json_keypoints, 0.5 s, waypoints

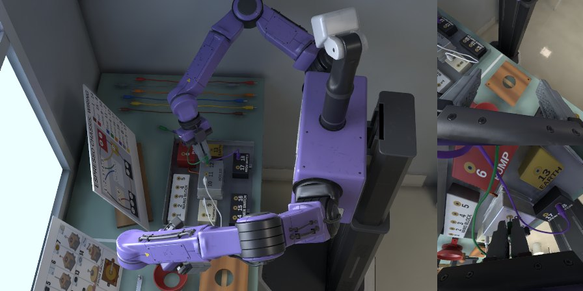R 412 -56 106, -33 33 -89, -71 -71 0, 10. L 361 323 249, -59 -39 -71, -55 83 0, 94. Base. Camera 164 906 1624, 11 -55 -83, -99 -15 -3
{"right": {"points": [451.3, -96.0, 212.5, 422.7, -45.6, 106.3, 401.2, -67.1, 106.3]}, "left": {"points": [431.6, 370.1, 333.8, 329.3, 370.6, 249.1, 392.2, 275.5, 249.2]}, "base": [0.0, 0.0, 0.000]}

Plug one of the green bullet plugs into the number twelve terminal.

{"right": {"points": [451.3, -96.5, 207.5, 419.4, -49.7, 101.2, 405.0, -64.1, 101.1]}, "left": {"points": [432.1, 370.2, 333.7, 329.7, 370.7, 249.0, 392.7, 275.7, 249.1]}, "base": [0.2, 0.0, 0.000]}
